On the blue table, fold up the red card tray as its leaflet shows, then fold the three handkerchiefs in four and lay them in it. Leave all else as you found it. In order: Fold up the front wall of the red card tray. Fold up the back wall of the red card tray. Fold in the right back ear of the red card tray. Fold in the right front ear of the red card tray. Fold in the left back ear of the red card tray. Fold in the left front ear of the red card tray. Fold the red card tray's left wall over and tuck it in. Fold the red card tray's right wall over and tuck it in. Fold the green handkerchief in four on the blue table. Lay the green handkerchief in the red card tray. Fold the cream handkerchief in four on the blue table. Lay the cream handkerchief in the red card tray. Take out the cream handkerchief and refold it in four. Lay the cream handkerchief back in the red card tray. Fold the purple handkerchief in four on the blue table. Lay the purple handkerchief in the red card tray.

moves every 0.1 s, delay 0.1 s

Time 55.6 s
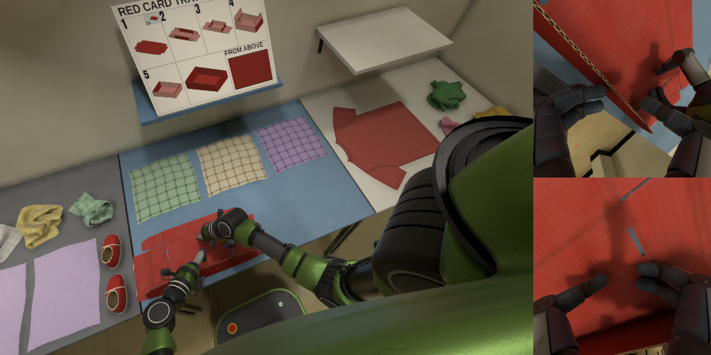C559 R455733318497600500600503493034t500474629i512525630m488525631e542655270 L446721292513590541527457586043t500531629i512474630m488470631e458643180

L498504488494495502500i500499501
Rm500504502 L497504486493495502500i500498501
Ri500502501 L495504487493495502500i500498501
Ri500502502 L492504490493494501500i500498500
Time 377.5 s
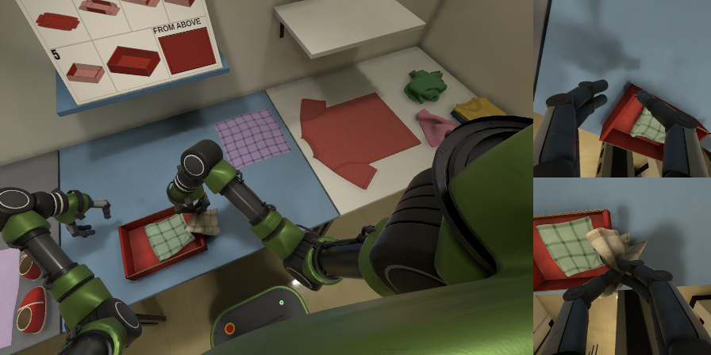C560 R447675326501600501591499541000t500490645i512502646m488502646e526651283 L372683318500600500566500575040t500529646i512473647m488472647e420648246

R487504493501501499500 L496499500
R487504493501501499500 L496499500500501501500
R487504493501501498500 L497499500
R487504492 L497499500
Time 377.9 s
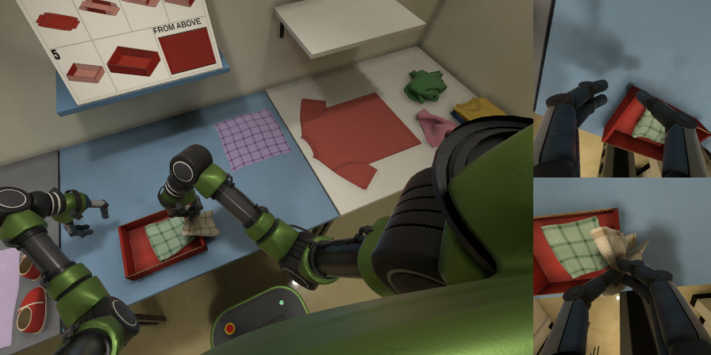C560 R442677323504600502592496540000t500490645i512502646m488502646e523651283 L370683318500600500567500574040t500529646i512473647m488472647e419647247

R487505493501501498500 L497499500500501500500
R487505493501501498500 L496499500
R488506493501501498500 L496499500500501500500
R488506493501500498500 L496499500
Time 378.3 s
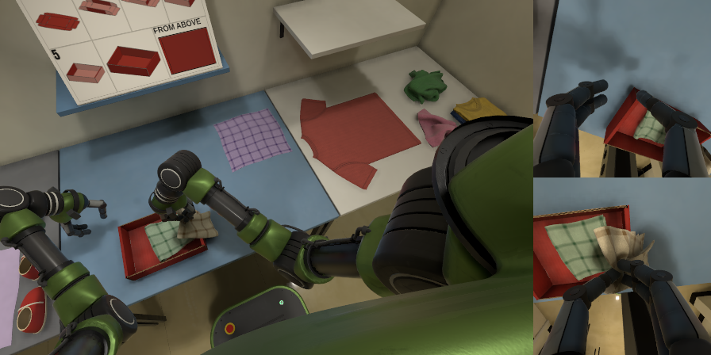C560 R437679321506600503592493539000t500490645i512502646m488502646e520650284 L368683319500600500568500573040t500529646i512473647m488472647e418647248

R488506493501500497500 L497499499
R489505494502500497500 L498499499500501500500
R490505494 L498499499
R493503496501500499500 L498499500
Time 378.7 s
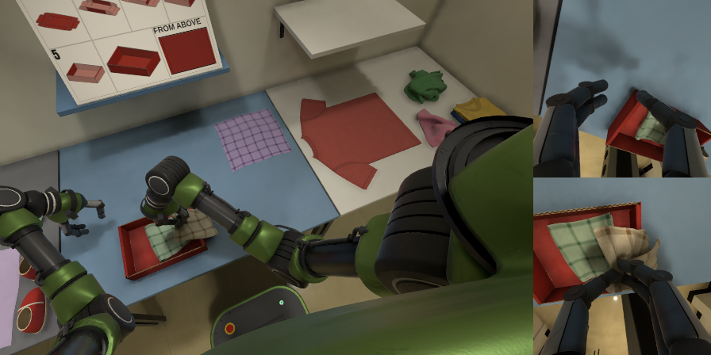C560 R433681319510599504592489539000t500490645i512502646m488502646e516649284 L367683319500600500569500573040t500529646i512473647m488472647e417646249

R495502497
hold
R500500499500500500500
hold
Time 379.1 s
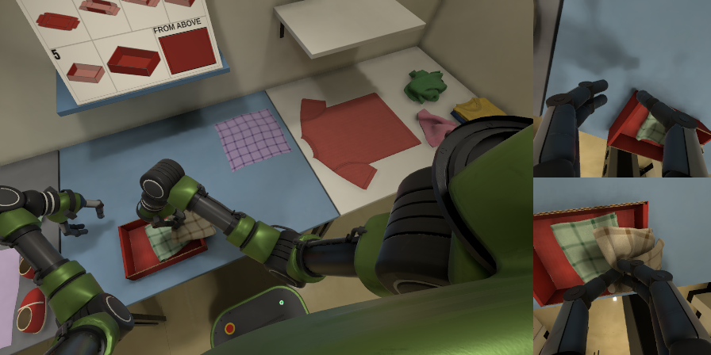C560 R431682318511599505592488539000t500490645i512502646m488502646e515648284 L366683319500600500569500573040t500529646i512473647m488472647e416646249

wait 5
R500501499500500499500
R498502498
R496504497501500499500
R494506497501500498500
R493508496501500498500
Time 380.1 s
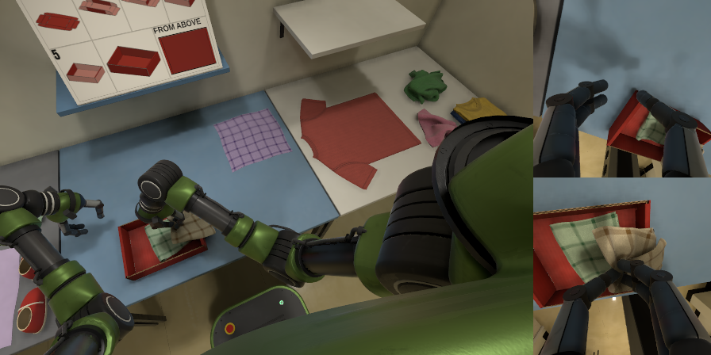C560 R430683318512599505591487539000t500490645i512502646m488502646e514648284 L366683319500600500569500573040t500529646i512473647m488472647e416646249

R492510495501500498500
R491510495502500498500
R490511495502500498500
R490510495501500497500 L502498499
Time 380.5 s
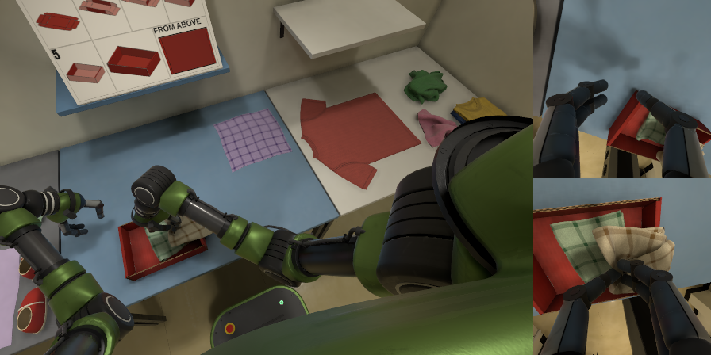C560 R427687316515599507591483538000t500490645i512502646m488502646e511646284 L366683319500600500569500573040t500529646i512473647m488472647e416646249

R490510495501500498500
R490510495501500498500
R491511495501500498500
R491511495501500498500
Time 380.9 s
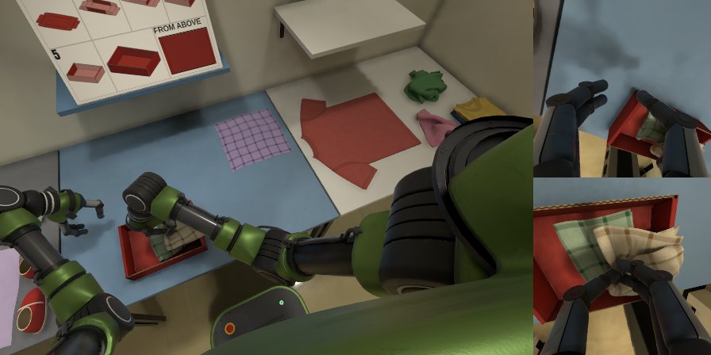C560 R423691315519598508590480538000t500490645i512502646m488502646e507645284 L367683319500600500569500573040t500529646i512473647m488472647e416646249

R491510495501500498500
R491510495501500498500
R490510495501500498500
R490510495501500498500
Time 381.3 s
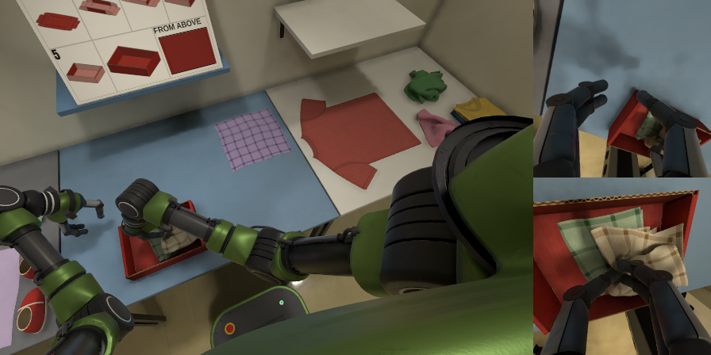C560 R420694313521597509590477538000t500490645i512502646m488502646e504644284 L367683319500600500569500573040t500529646i512473647m488472647e416646249

R490510494501500498500
R491510495
R491509495
R491509495
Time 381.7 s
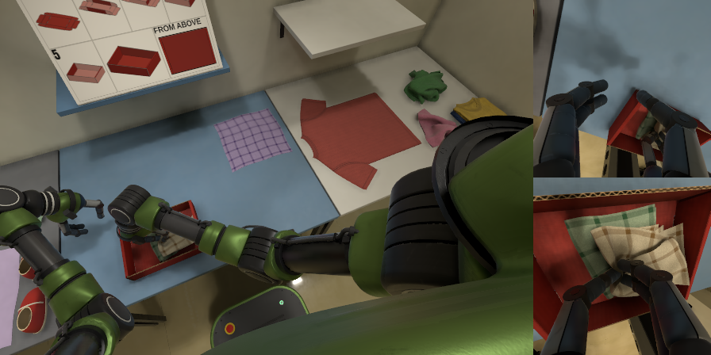C560 R416698312524597510589474538000t500490645i512502646m488502646e499641284 L367683319500600500569500573040t500529646i512473647m488472647e417646249

R492507495
R493505496
R496504497
hold
